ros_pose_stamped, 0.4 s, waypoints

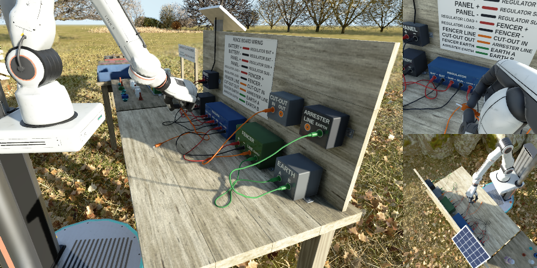R 504 165 170, -5 50 -86, 95 28 11, 0, tips 25 53 155, 26 77 156, 9 64 89, -14 62 79, -32 60 72. Base. Camera 520 -806 495, 6 91 -42, 100 -7 0
pose: {position: {x: 0.5043, y: 0.1651, z: 0.1704}, orientation: {x: -0.566, y: -0.782, z: -0.195, w: 0.173}}
gripper: {position: 0.0000}
thumb: {thumb_x: 0.0253, thumb_y: 0.0528, thumb_z: 0.1545}
index: {index_x: 0.0262, index_y: 0.0774, index_z: 0.1560}
middle: {middle_x: 0.0095, middle_y: 0.0640, middle_z: 0.0887}
ring: {ring_x: -0.0144, ring_y: 0.0618, ring_z: 0.0791}
little: {little_x: -0.0319, little_y: 0.0601, little_z: 0.0716}
base: {forward: 0.0000, left: 0.0000, turn_left: 0.000}

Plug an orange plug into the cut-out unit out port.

pose: {position: {x: 0.5654, y: 0.0981, z: 0.2124}, orientation: {x: -0.717, y: -0.638, z: -0.256, w: 0.114}}
gripper: {position: 0.0004}
thumb: {thumb_x: 0.0290, thumb_y: 0.0768, thumb_z: 0.1404}
index: {index_x: 0.0312, index_y: 0.0556, index_z: 0.1420}
middle: {middle_x: 0.0095, middle_y: 0.0640, middle_z: 0.0883}
ring: {ring_x: -0.0145, ring_y: 0.0619, ring_z: 0.0789}
little: {little_x: -0.0307, little_y: 0.0598, little_z: 0.0710}
base: {forward: -0.0001, left: -0.0001, turn_left: 0.000}
